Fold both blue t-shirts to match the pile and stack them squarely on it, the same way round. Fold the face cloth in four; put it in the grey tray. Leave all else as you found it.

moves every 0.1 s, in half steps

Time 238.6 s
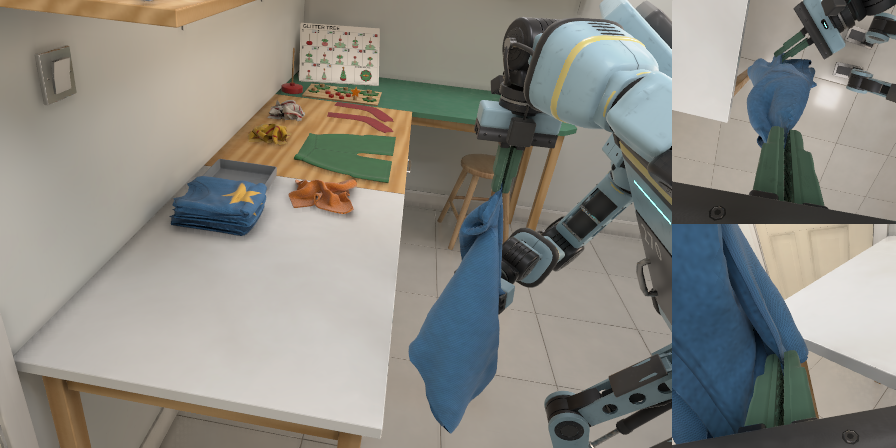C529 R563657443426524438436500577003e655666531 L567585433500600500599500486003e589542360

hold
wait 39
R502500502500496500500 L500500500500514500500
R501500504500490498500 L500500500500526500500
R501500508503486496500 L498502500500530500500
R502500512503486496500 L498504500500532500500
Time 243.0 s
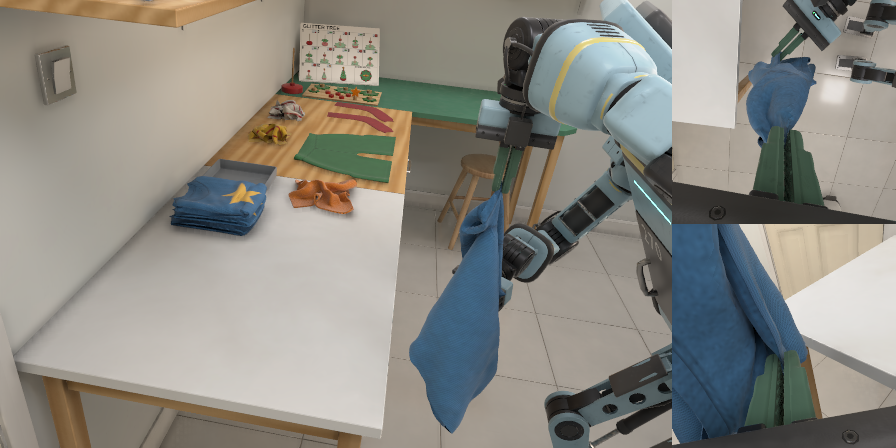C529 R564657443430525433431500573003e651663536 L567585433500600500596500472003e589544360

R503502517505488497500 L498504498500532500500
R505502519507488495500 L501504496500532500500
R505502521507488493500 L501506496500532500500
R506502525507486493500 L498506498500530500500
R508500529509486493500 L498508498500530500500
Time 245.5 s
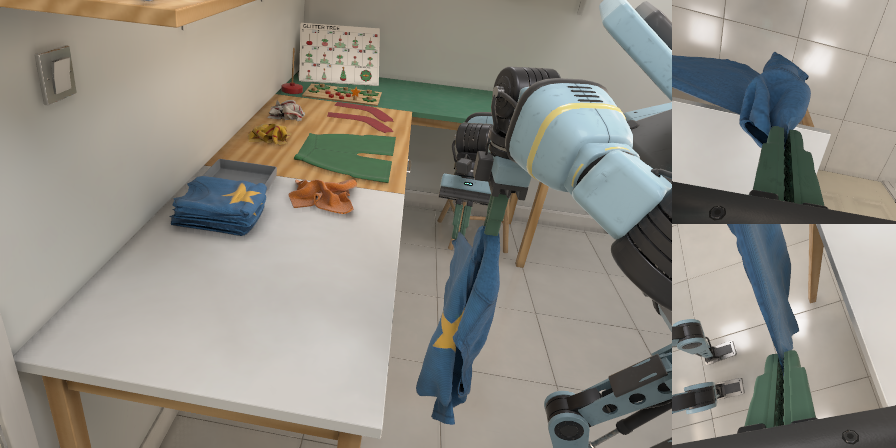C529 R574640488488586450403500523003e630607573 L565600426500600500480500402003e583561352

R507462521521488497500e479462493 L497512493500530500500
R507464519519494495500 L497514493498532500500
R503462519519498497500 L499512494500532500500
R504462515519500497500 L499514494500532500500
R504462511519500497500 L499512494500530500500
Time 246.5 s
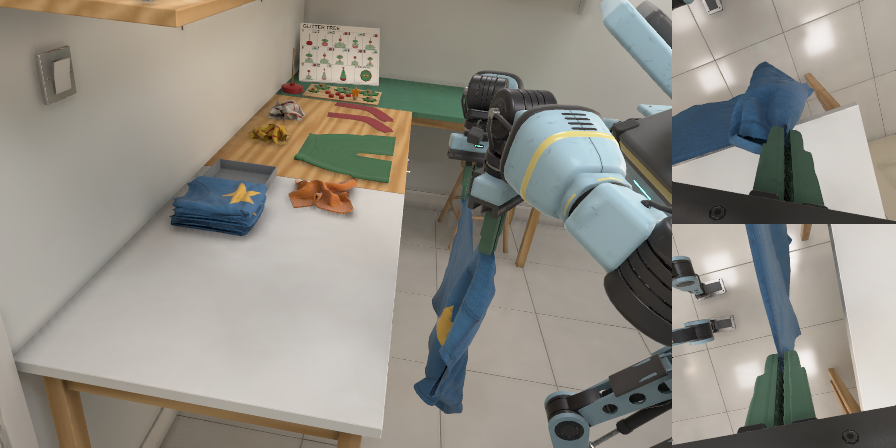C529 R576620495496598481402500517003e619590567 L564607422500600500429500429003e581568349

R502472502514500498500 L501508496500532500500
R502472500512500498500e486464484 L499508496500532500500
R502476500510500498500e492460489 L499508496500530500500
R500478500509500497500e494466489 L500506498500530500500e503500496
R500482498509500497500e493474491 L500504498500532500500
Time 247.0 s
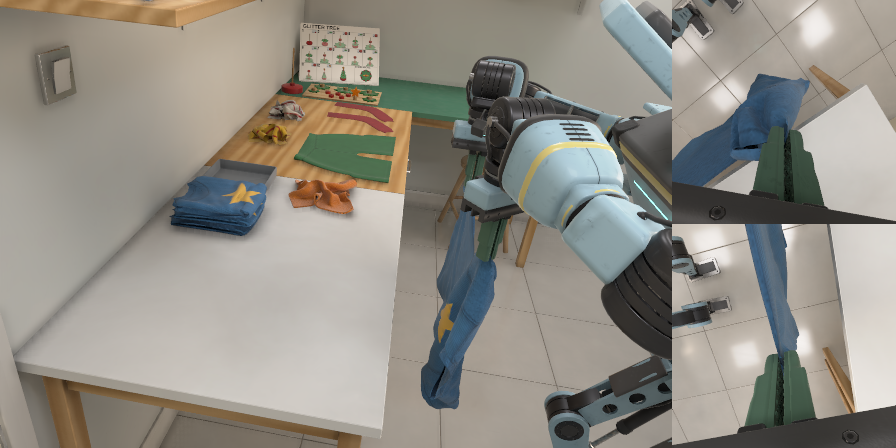C529 R577613495499600492402500517003e616582563 L564609421500600500412500453003e581570348

R500484498506500499500e496470489 L498502498500532500500
R502488498506500499500e499474496 L499504496500530500500
R500490500e501476494 L500502500500530500500
R500498500e502484498 L500504500498530500500
L500498500500518500500
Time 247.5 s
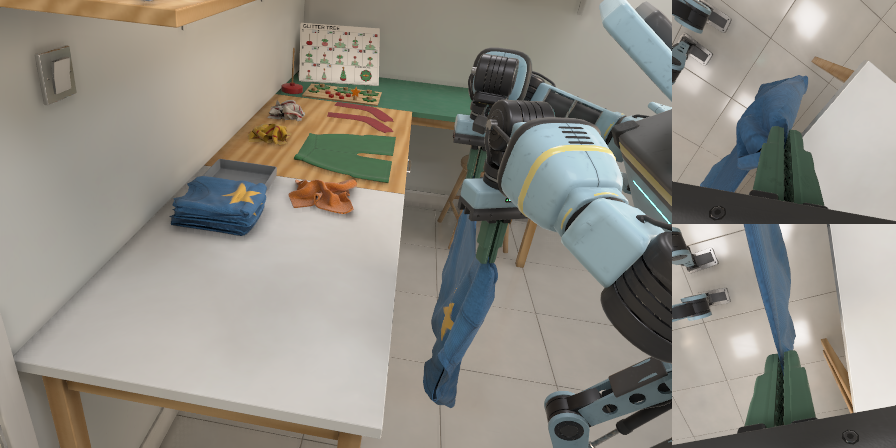C529 R577610495499600496402500517003e615575561 L564610421500600500402500480003e581571348

hold
hold
L500500500500500500500
hold
hold
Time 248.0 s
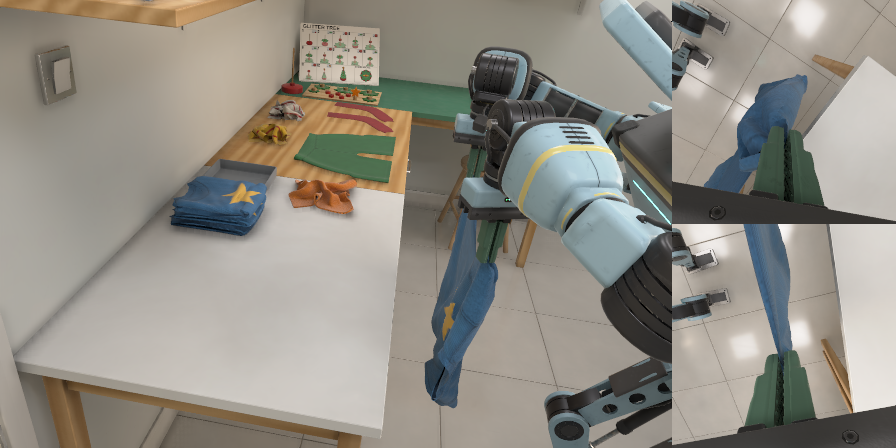C529 R577610495499600496402500517003e615575561 L564609421500600500402500482003e581571348

hold
hold
hold
hold
hold
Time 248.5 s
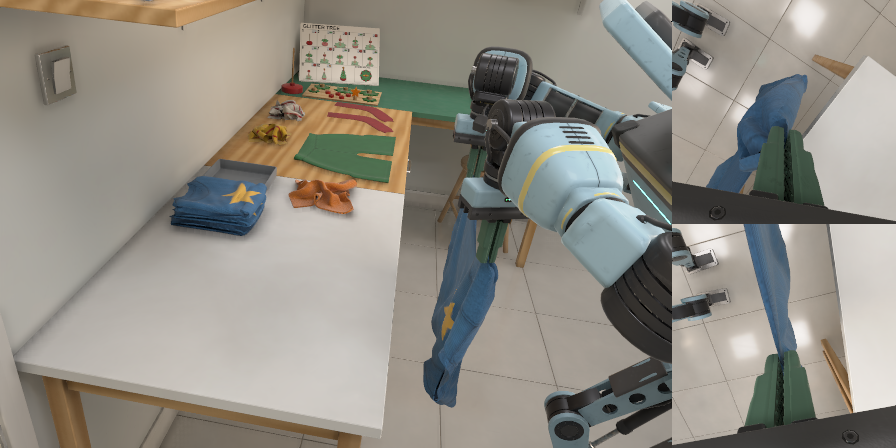C529 R577610495499600496402500517003e615575561 L564610421500600500402500482003e581571348

hold
hold
hold
hold
hold
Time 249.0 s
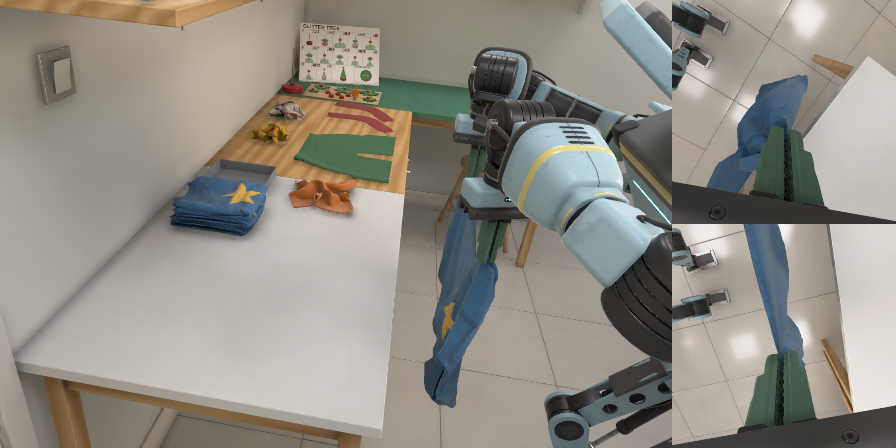C529 R577610495499600496402500517003e615575561 L564610421500600500402500482003e581571348

hold
hold
hold
hold
hold
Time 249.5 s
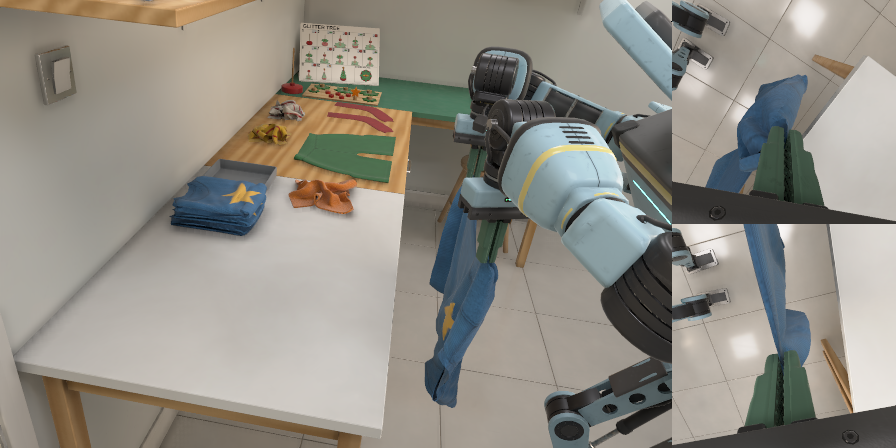C529 R577610495499600496402500517003e615575561 L564610421500600500402500482003e581571348

hold
hold
hold
hold
hold
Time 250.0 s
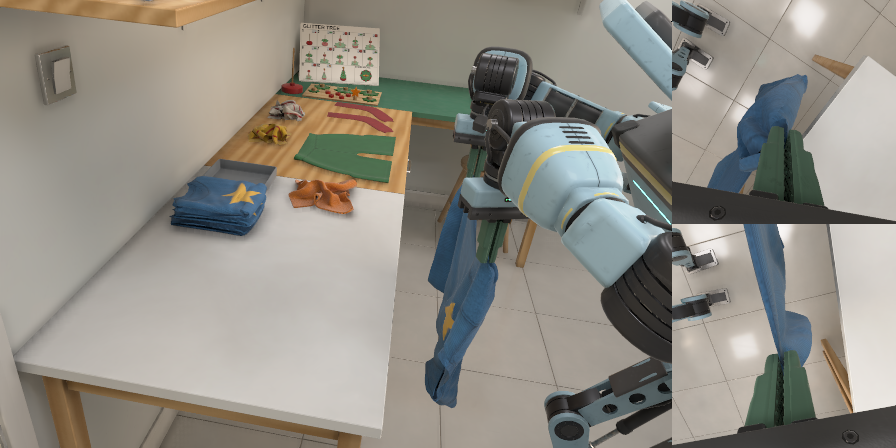C529 R577610495499600496402500517003e615575561 L564610421500600500402500482003e581571348

hold
hold
hold
hold
hold
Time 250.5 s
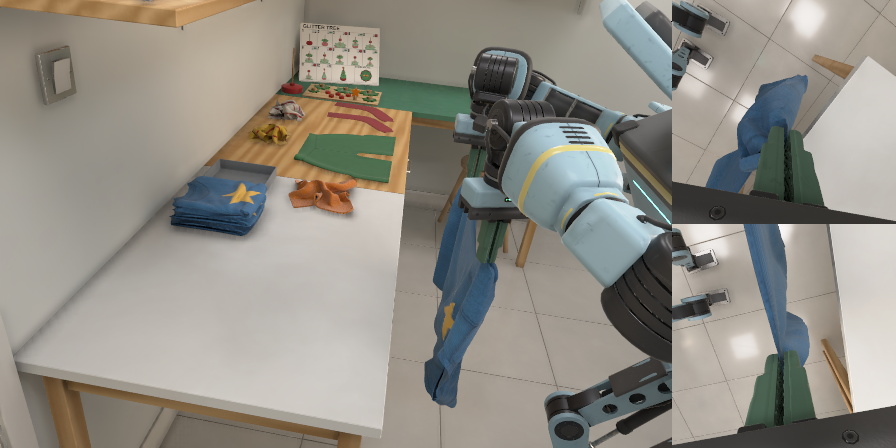C529 R577610495499600496402500517003e615575561 L564610421500600500402500482003e581571348

hold
R498502500 L498502500
R488518498502500500500 L486518498500496500500
R476536498 L475534494500492500500
R468544497 L467542493500492500500
R466542497502500498500 L467542493500492500500
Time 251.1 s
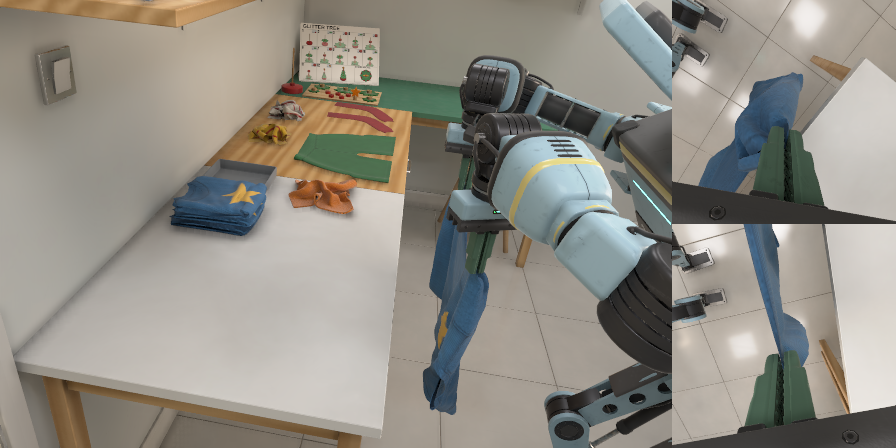C529 R572616495499600497402500517003e614578560 L559615420500600500402500478003e581574347

R468542497 L469542493500490500500
R470544497502500500500 L468540495500490500500
R470544497 L468540495500490500500
R468542497502500500500 L470542495500492502500
R468544497 L469542493500490502500
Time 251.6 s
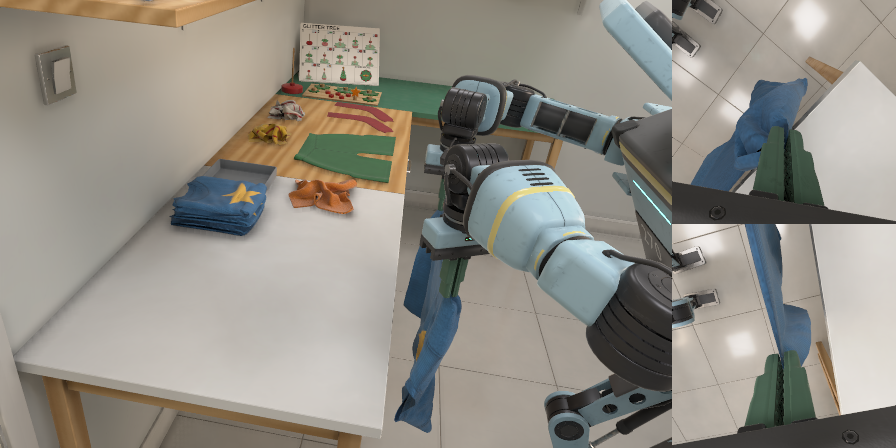C529 R564628494500600499402500517003e610584556 L551627419500600500405500470003e580580348

R468542497e490510486 L469540493500492500500
R468540499e490510486 L468538495500494500500
R468536499 L468536499
R467538501 L468536499
R467534501 L467532501
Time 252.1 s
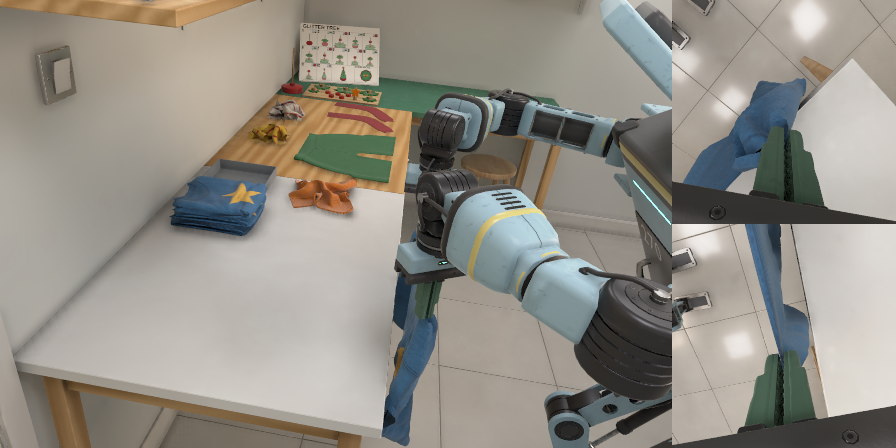C529 R555639494500600500401500517003e607588552 L542637418500600500406500465003e578585350

R468536499 L468534499
R468536499 L468534499e494510515
R465538501 L466536499e493510517
R465536501 L467534501
R467536501 L467534501
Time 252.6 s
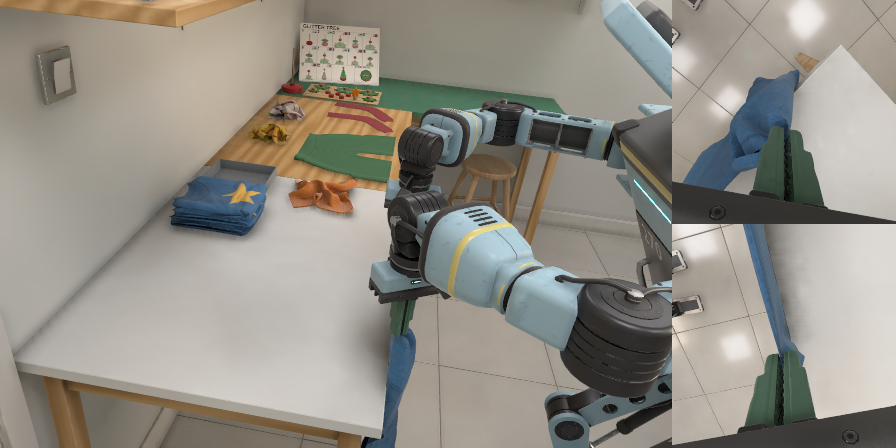C529 R546649494500600500401500517003e603593546 L533646417500600500406500465003e576589354

R467536501 L468534499
R472530500 L469530501
R478526501 L469524501
R480522501 L471522502
R482522501 L473520502
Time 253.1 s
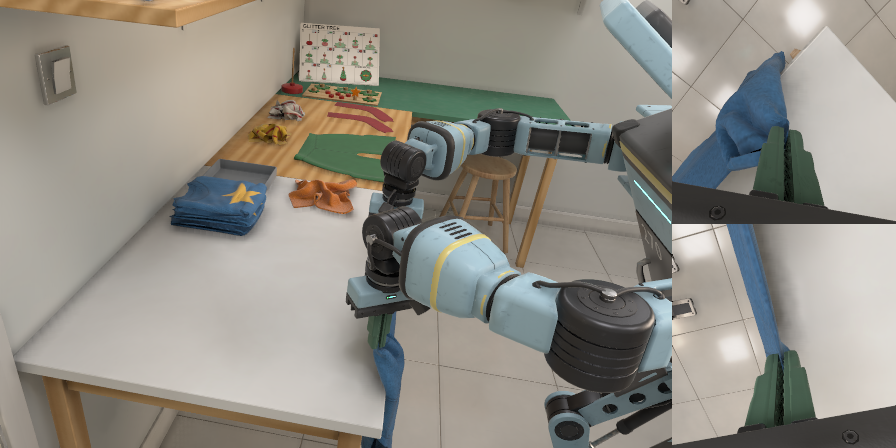C529 R539657494500600500401500517003e601597541 L525654418500600499406500466003e575593360

R488512500 L483514503
R496504501
hold
hold
hold
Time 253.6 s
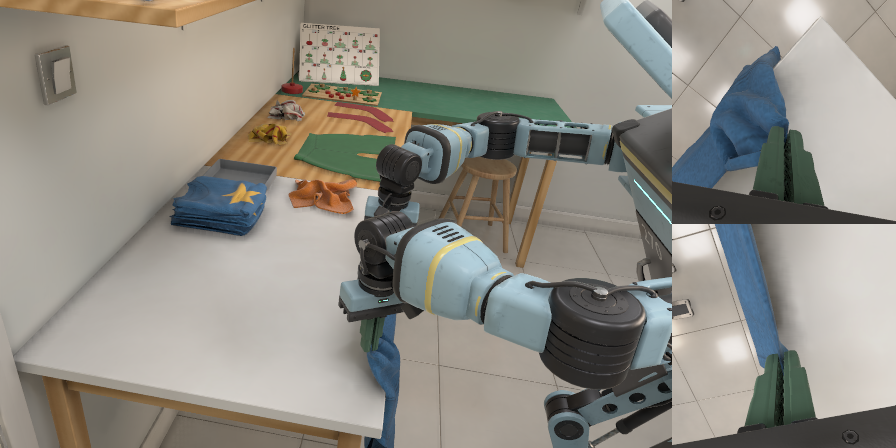C529 R538658494500600500401500517003e601598539 L523656418500600500406500466003e574594362

hold
hold
hold
B504500500
B512500500
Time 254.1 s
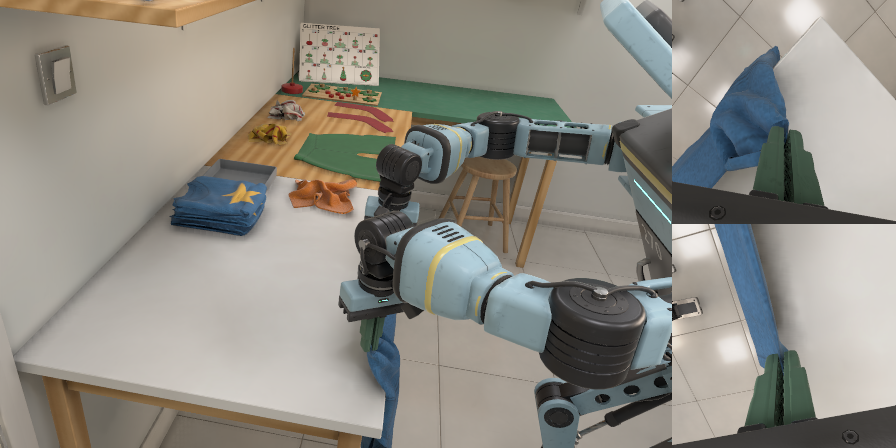C529 R538658494500600500401500517003e600598540 L523656418500600500406500466003e574594362

B522500500
B532500500
B541500500
B549500500
B555500499
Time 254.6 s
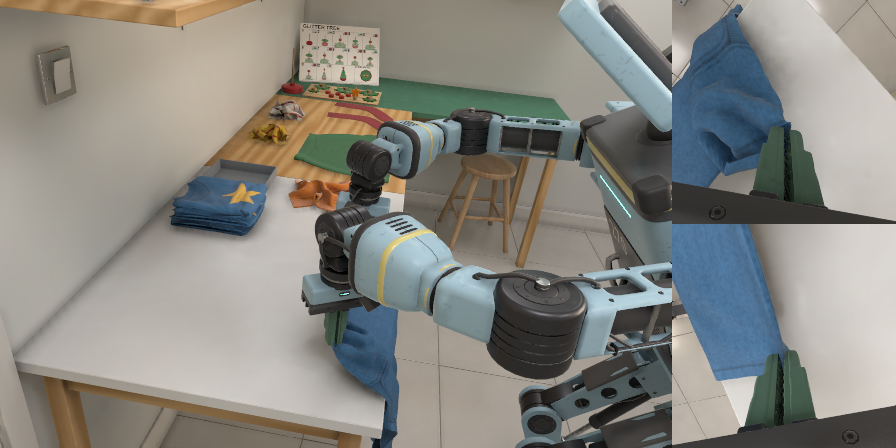C529 R520658497500600500401500517003e582598543 L505656421500600500406499466004e556594365

B560500499
B565500500
B568500500
B570500500
B570500499
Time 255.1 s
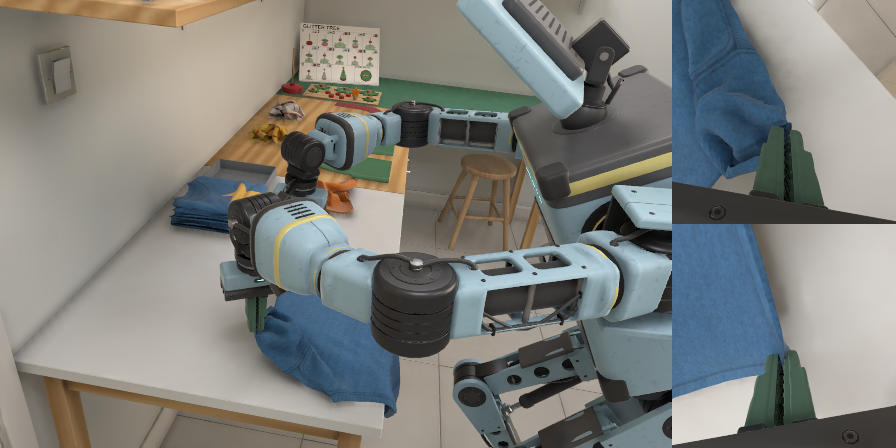C529 R485658504500600500401500517003e548598549 L470656428500600500406500466004e521594371

B568500499
B565500500
B562500500
B557500500
B550500499
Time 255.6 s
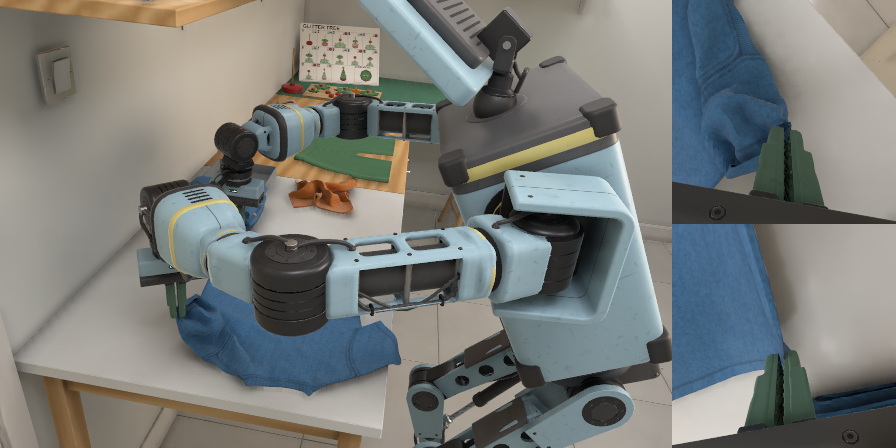C529 R451659510500600500402500517003e514598555 L435656434500600499406500466003e487594377

B543500500
B535500500
B525500500
B516500500
L504496499
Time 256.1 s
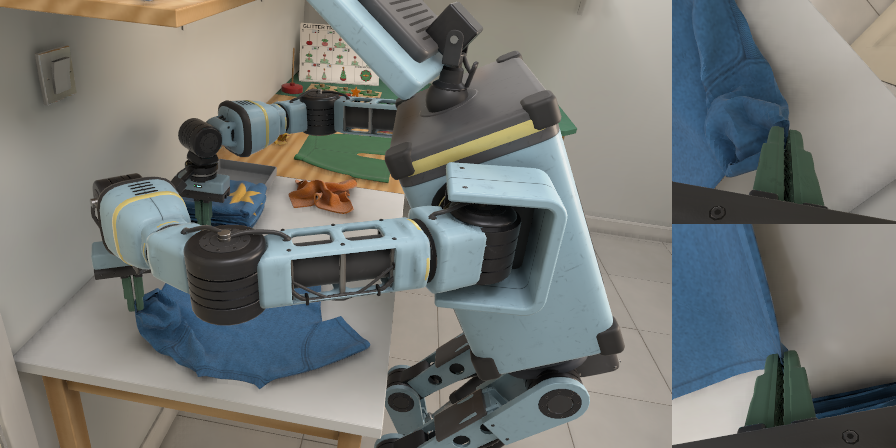C529 R434659513500600500402500517003e497598558 L419656437500600499406500466003e470594380

hold
hold
hold
hold
hold
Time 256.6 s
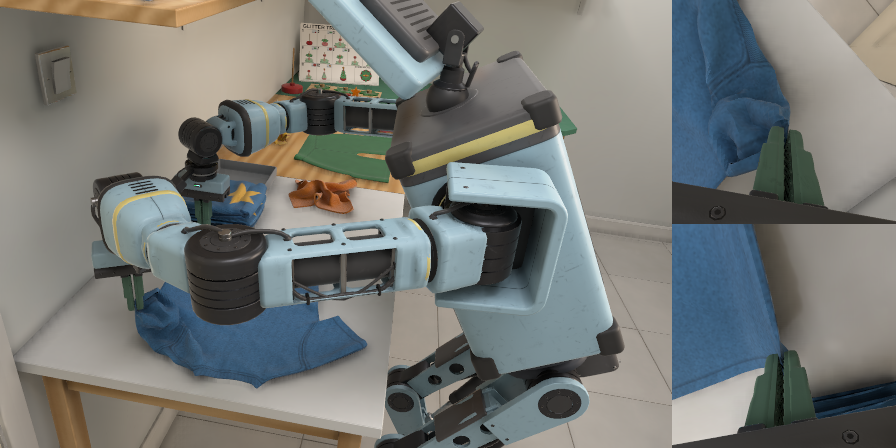C529 R434658513500600500402500517003e497598558 L419656437500600500406500466003e470594380

hold
hold
R492508501500496500500 L488508498500506500500
R486516502500492500500 L479516495500512500500
R484520502500490500500 L473520494500516500500
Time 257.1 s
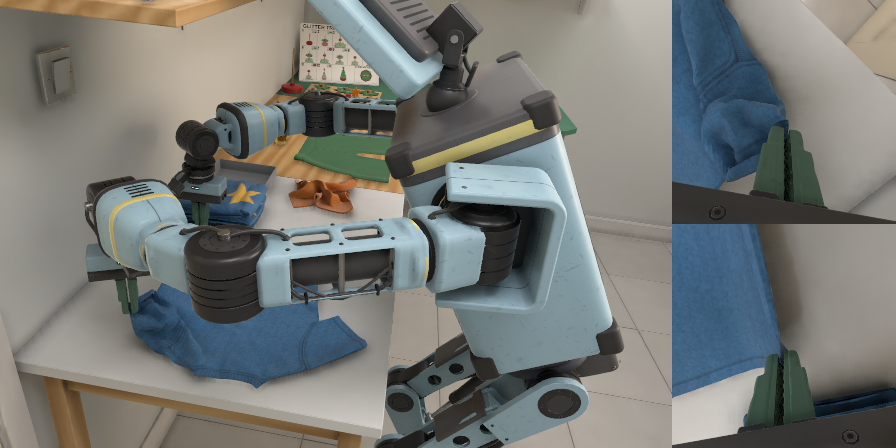C529 R433660513500600500401500515003e497598557 L417657436500600500405500470004e470595381

R484518500500490500500 L473520494500516500500
R484518502500492500500 L473520494500516500500
R484520502500492500500 L475520494502516500500
R486520502500490500500 L477522494502516500500
R488520500500490502500 L478524497500514500500
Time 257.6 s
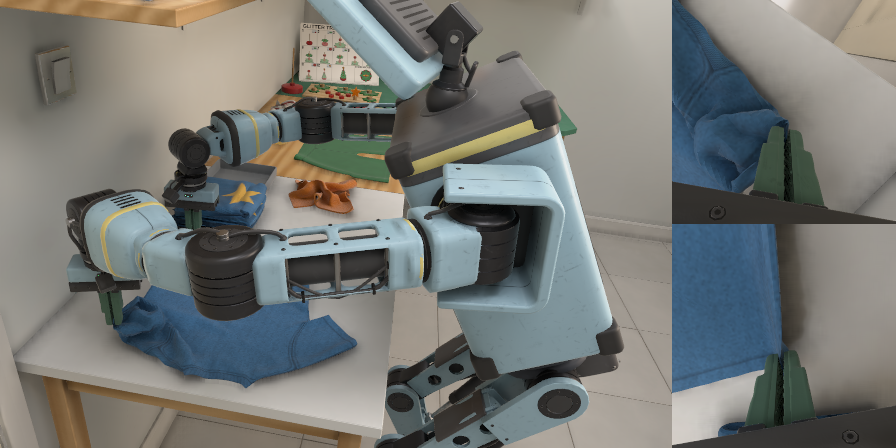C529 R428666514500600500400500505003e495601552 L409664434500600500401500486004e469598387

R490520500500490502500 L480524497500514502500
R490522500500490500500 L480524497500516502500
R490522500500492500500 L480524497500516500500
R492520501502492500500 L480522497500514500500
R496512501 L488514498
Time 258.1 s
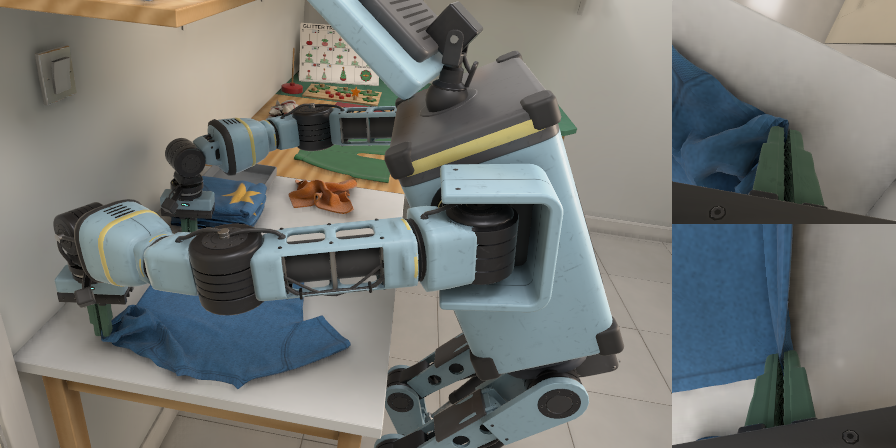C529 R426671514500600500400500498003e494604548 L404669434500600500400500499004e469602394

R498504502500498500500
hold
R500500500
R498500500500500502500 L498500500500502502500
R492500501499500506500 L493500505499508508500
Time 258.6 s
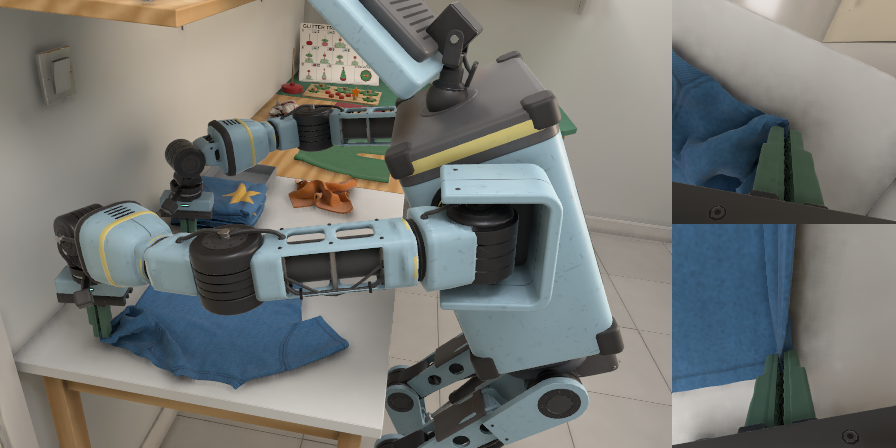C529 R426671514499600500400499497003e494604548 L404670434499600500400499500004e469602394

R484500502500502510500 L488500510498512514500
R480500501500502514500 L486502512498512516500
R480500501500502514500 L486502512500514516500
R480500501500502514500 L486502514500514516500
R480500499500502514500 L486500514499514518500
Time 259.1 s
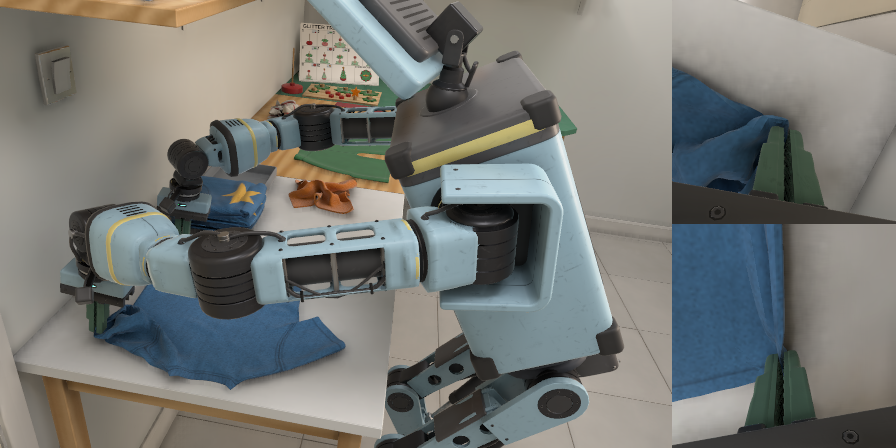C529 R420671514487599500401487498003e495604549 L400670437484599500402484513004e469602392

R480500501500502514500 L486500514499514518500
R480500501500502514500 L486500512500514516500e499494492
R480500501500502514500 L486500514500514516500
R482500501500502514500e501496506 L486500514500512516500
R488500500 L491500509500508510500
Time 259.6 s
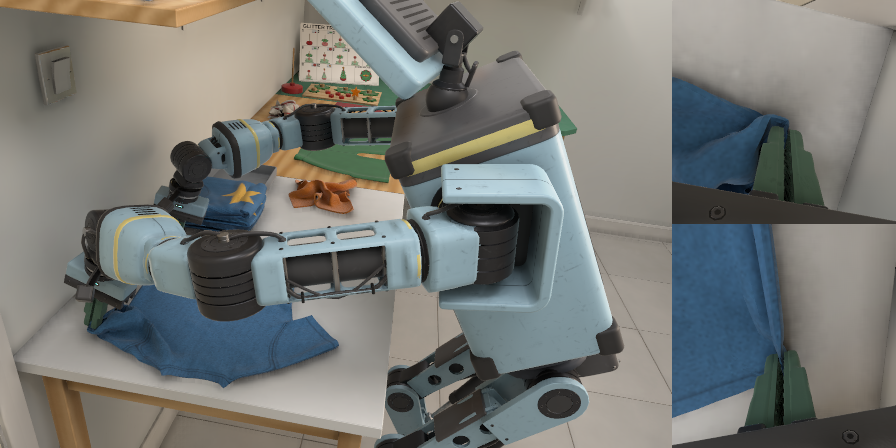C529 R415671514474597500403474500003e496605551 L396670441470595502408470525004e469601390

hold
hold
hold
hold
L498498500500500500512
L496498499500500500527
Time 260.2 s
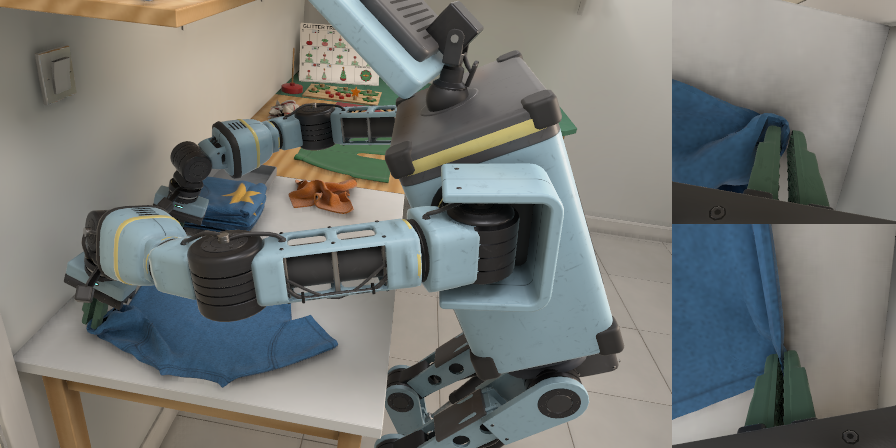C529 R415671514474597500403474500003e496604551 L396670441469595503408469525009e469601390

L496498501
L496496501500500500517
L496484497500498500500
L497470493502494500510
L497464491502492500500
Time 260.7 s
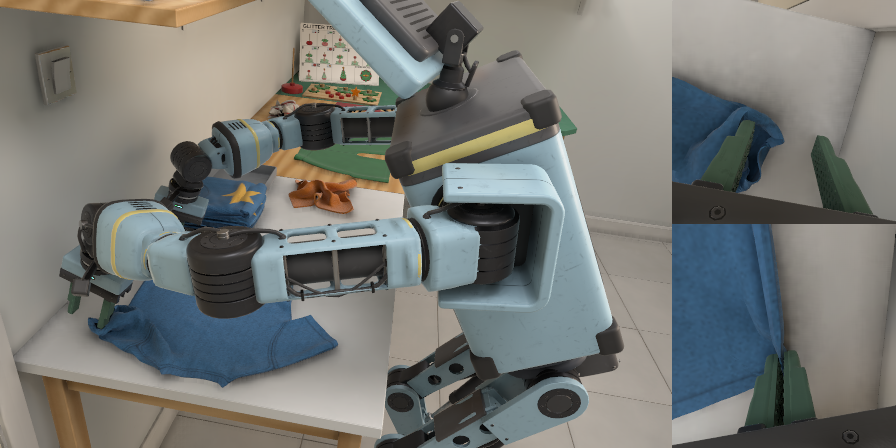C529 R415671514474597500403474500003e496604551 L395666440469595503408469523050e469600389

L500462488502494498510
L511456483501496494500
L523450479500496490510
L530448474500496488500
L532446475500498488510
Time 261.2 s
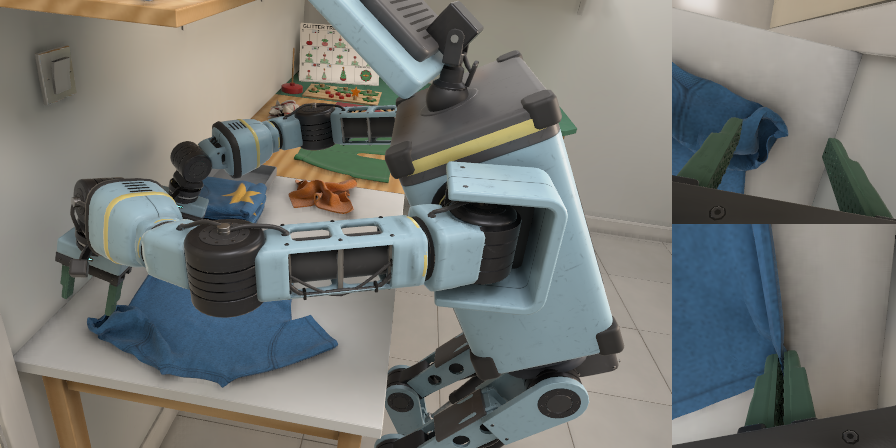C529 R415671514474597500403474500003e496604551 L400653435476597502405476519077e470594383

L530444474500498488500e504466472
L530450476500496488500e504468476
L519468485499498492500
hold
L500498502500500498500
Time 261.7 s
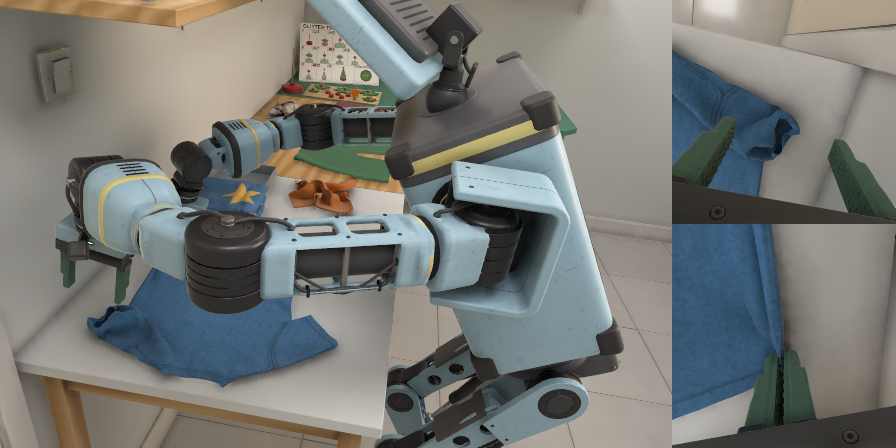C529 R415671514474597500403474500003e495605551 L405644431482598502403482517080e471588378

L500502502
hold
hold
hold
L493520505499504496492
L488540510499506492484
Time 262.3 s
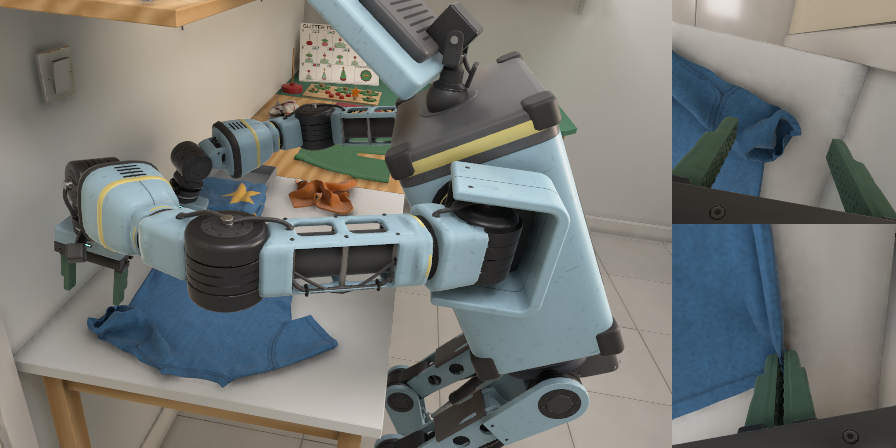C529 R415671514474597500403474500003e495605551 L404647432485599501403485519070e470589379

L486548512500508490500
L486546512498508490492
L486546512498508490500
L486546512500506490500
L491542509499504494500
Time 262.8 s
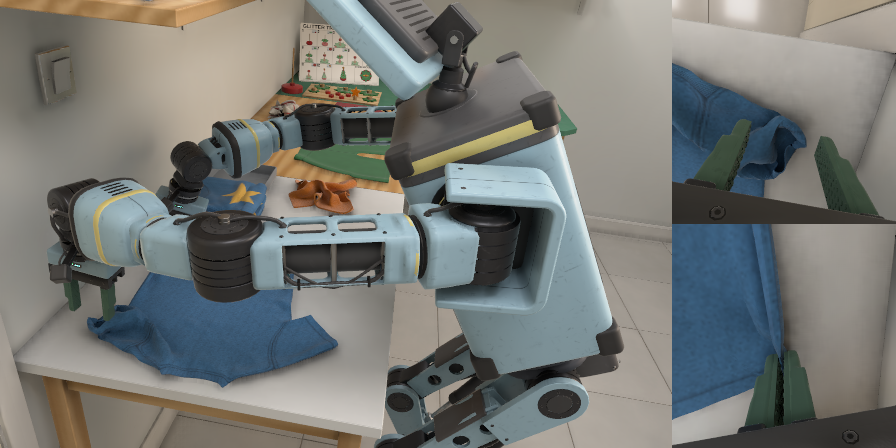C529 R415671514474597500403474500003e495605551 L400660435495600501403495525056e468596393

L497536504
L500532500
L500532500
L500532502
L500534502
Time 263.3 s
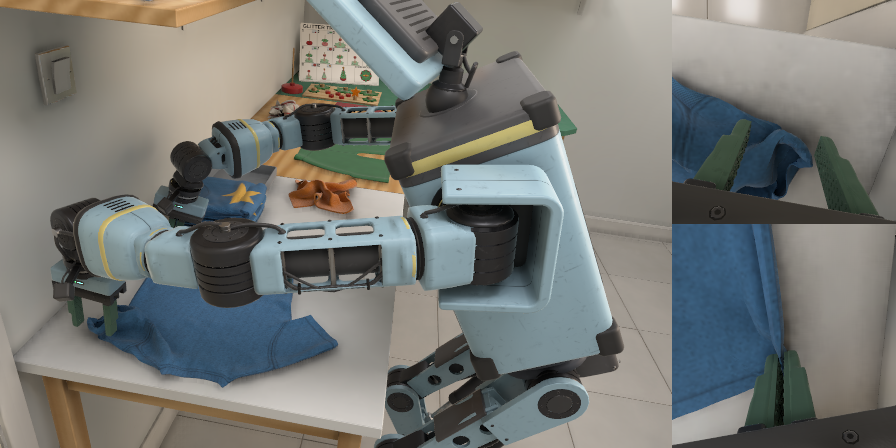C529 R415671514474597500403474500003e495605551 L400669435495600501404495526056e469601397

L500532502
L500530500
L500520500
hold
hold
hold
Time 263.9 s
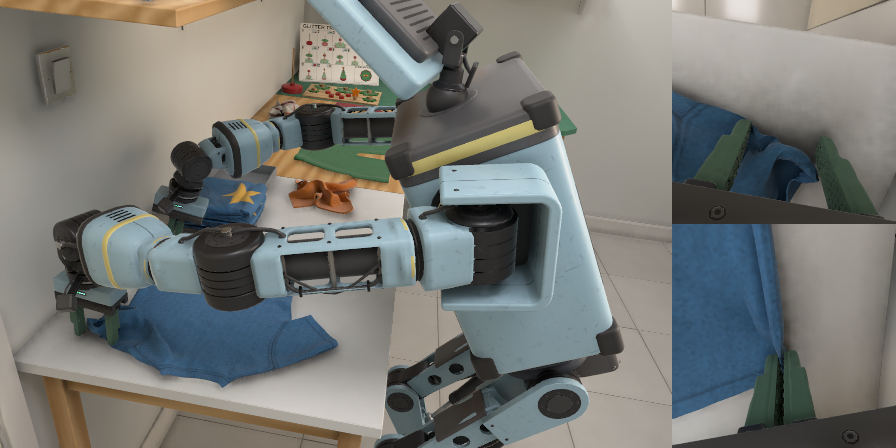C529 R415671514474597500403474500003e495605551 L400673435495600500404495526056e469604399

L504504501500500500496e501494494
L508504503500500500490
L510504502
L508504501500500500493
L506504499
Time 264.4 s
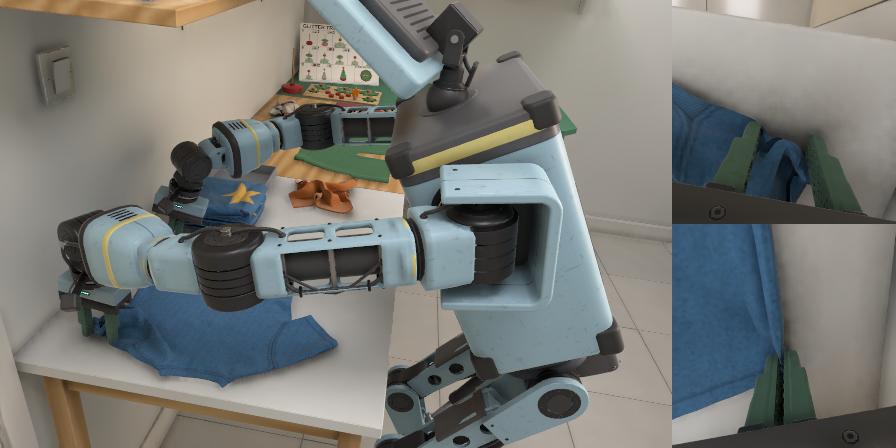C529 R415671514474597500403474500003e496604551 L402674436495600500404495526039e469603397

L506502499500500500494
L509502497
L508502499500500500493
L506502499
L506502499500500500494
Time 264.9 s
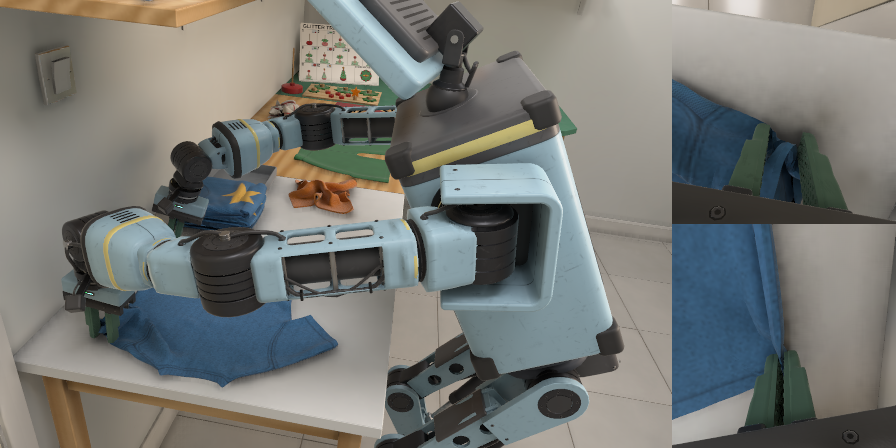C529 R415671514474597500403474500003e496604551 L403674436495600501404495526026e469603394

L506502499
L506502499500500500494
L506502499
L506502499500500500495
L508502499
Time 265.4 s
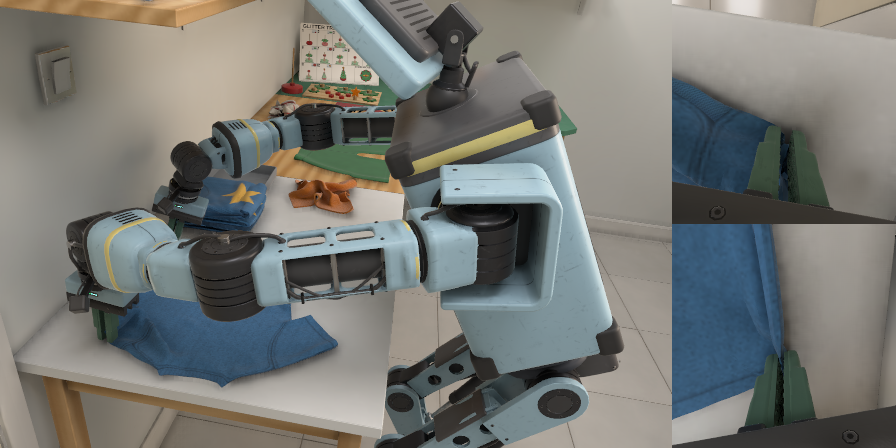C529 R415671514474597500403474500003e496604551 L405674436495600501404495526008e469603392

L506502499500500500497
hold
L502502500500500500504
L502502500500500500497
L500502500500500500497
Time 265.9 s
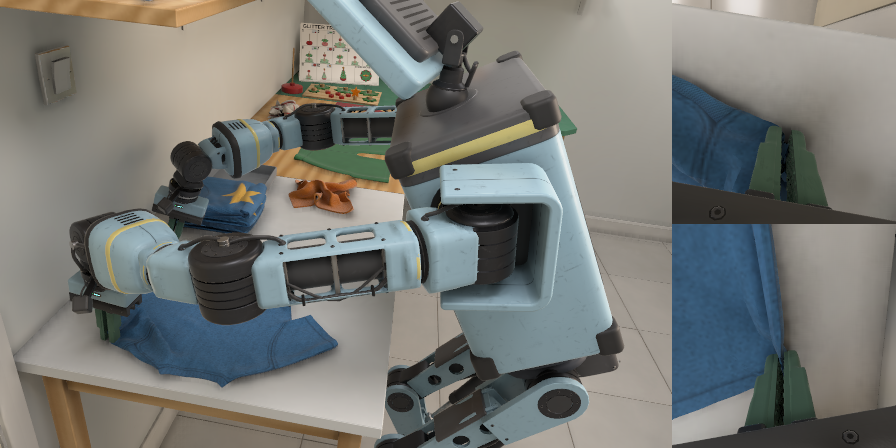C529 R415671514474597500403474500003e496604551 L406674435495600501404495526007e470603390

L500502500
hold
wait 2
L500500498500500502500
L497496495501496506500
L491488493503490509500
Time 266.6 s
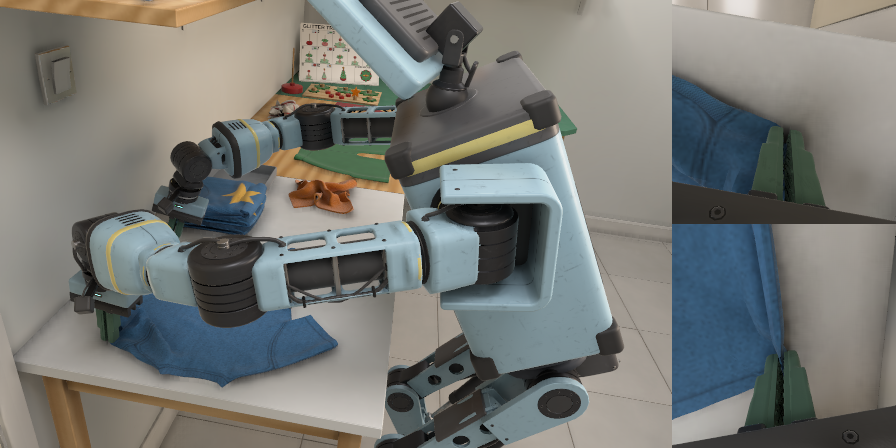C529 R415671514474597500403474500003e496604551 L406673435492600501403492524004e470603389

L489484490504488511500
L489484490504488511500
L490490486503490509500
L488494484501492504500
L487498480502492502500
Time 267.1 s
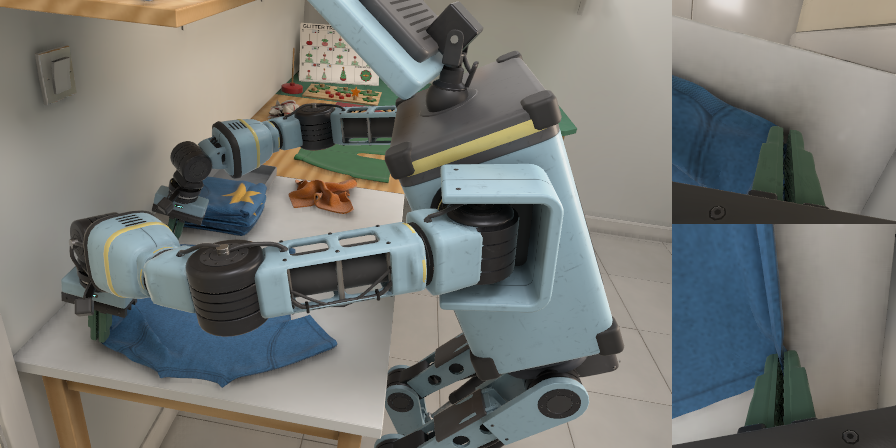C529 R415671514474597500403474500003e496604551 L403670431485599503402485514004e470601383

L487498482502492502500
L489500482501492504500
L489500482501492504500
hold
hold
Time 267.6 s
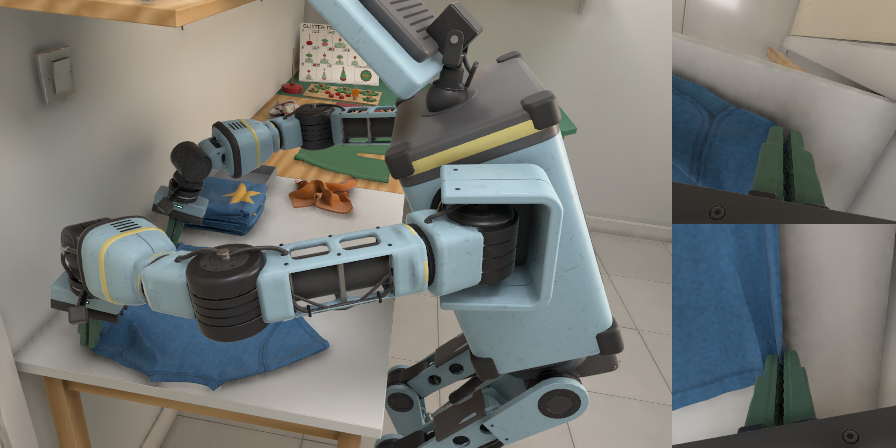C529 R415671514474597500403474500003e496604551 L400670427483598503402483509004e471602381

R500500502
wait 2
L500496498
R502492502499500504500 L502482498499500504500
R504482501501502508500 L506466499501498508500e504476472
R508478501500502510500 L512460500500498510500e505472468
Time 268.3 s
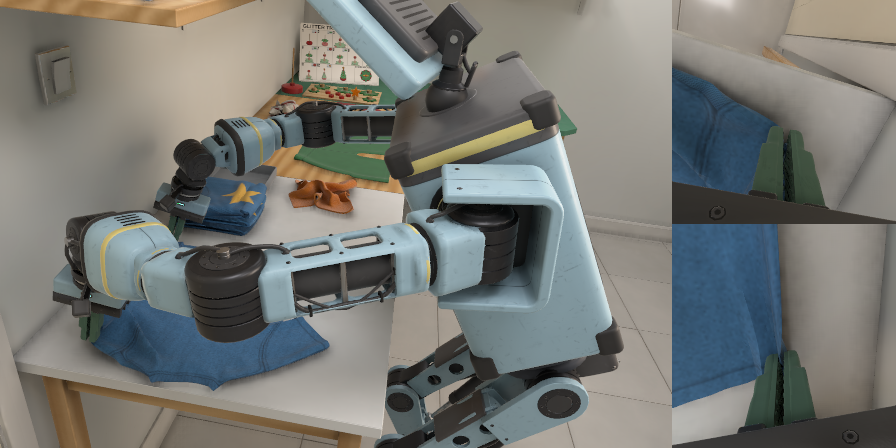C529 R415669514470596500404470500003e496604553 L401665427479598503403479508004e471599378

R510478502501500508500 L518460499500498510500
R514480500501500508500 L525464498500498510500
R518482501501502508500 L531466499498498510500
R522486499501502508500 L539470498499500508500
R524486500501500508500 L543472498501500508500
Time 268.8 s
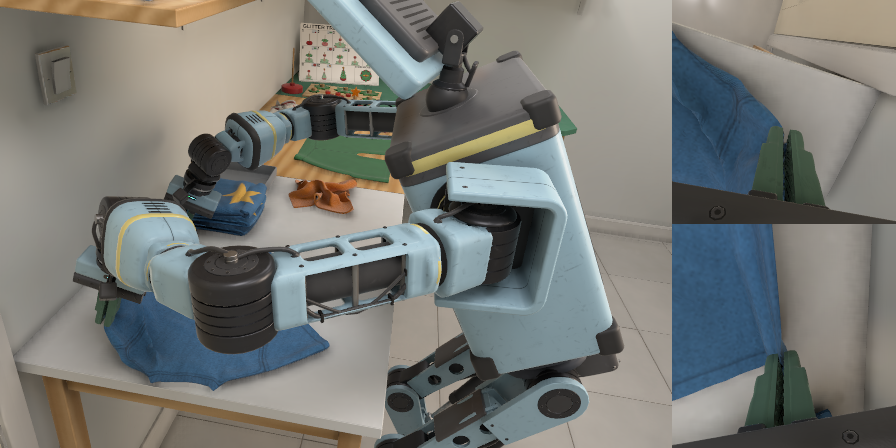C529 R419664514464593501407464501003e499601561 L409657427471596503405471507004e474594368

R526488500500500510500 L545478499500498510500
R528490500500502510500 L549482499500498510500
R530494501501502508500 L551488500500498510500e517488466
R531498499501500508500e514496524 L553492498500498510500
R531500499501500508500e514496524 L553498498499500508500
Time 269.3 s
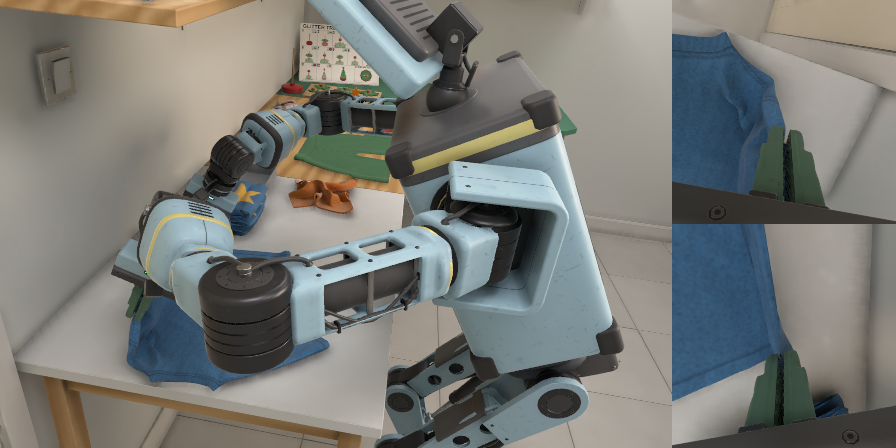C529 R428662513455589501411455501003e504601569 L423652427461592503408461505004e479591358

R531500499499502508500e515500523 L553504498499500508500
R530504501501502508500 L553510500501498508500
R528506500501500508500 L551514500500498510500
R526512500501500508500 L547520497500498510500
R524512500501502508500 L543522498500500510500
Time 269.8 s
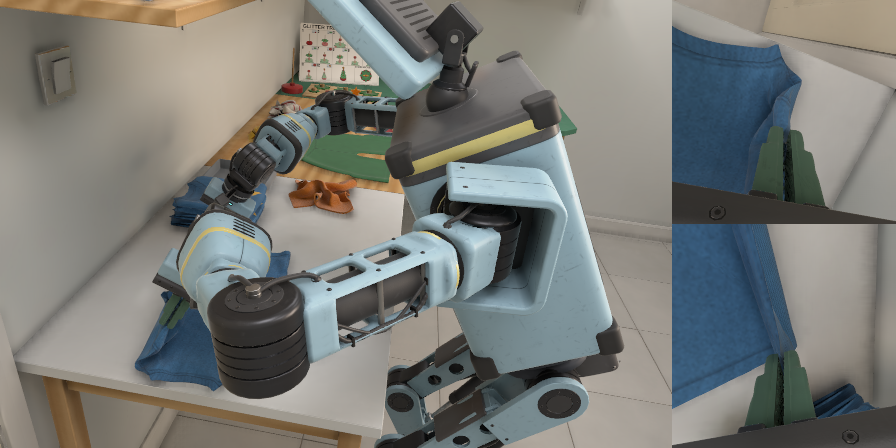C529 R435664513448585502415448502003e508602574 L437656427453588503412453504004e483594352

R522516499501502508500 L538526500501500508500
R518516501500502510500 L534532501499498508500
R516520500500502510500 L528536500498498510500
R512520500501500508500 L522536499500498510500
R508520499499500508500 L514538498500500510500
